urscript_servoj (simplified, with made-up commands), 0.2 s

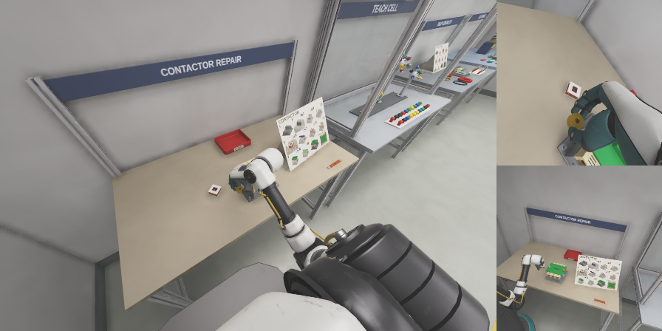R joints 6 16 125 32 -93 -13, 424 -228 151, 0 0 -100, 87 49 1, 20, tips 15 29 124, 24 63 125, 6 64 125, -10 43 56, -22 42 51. Torso joints 455. Base. Head -32 46. Camera 59 -47 709, 59 -36 -72, -52 -85 0
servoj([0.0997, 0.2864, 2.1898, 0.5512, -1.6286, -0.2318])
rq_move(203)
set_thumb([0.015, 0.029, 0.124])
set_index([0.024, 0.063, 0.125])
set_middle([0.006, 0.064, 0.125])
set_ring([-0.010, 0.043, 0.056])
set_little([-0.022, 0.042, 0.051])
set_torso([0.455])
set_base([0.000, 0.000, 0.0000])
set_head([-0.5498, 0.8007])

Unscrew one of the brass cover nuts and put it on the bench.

servoj([0.0389, 0.1761, 2.2074, 0.3858, -1.6078, -0.2216])
rq_move(242)
set_thumb([0.017, 0.043, 0.120])
set_index([0.022, 0.055, 0.123])
set_middle([0.006, 0.058, 0.123])
set_little([-0.021, 0.041, 0.051])
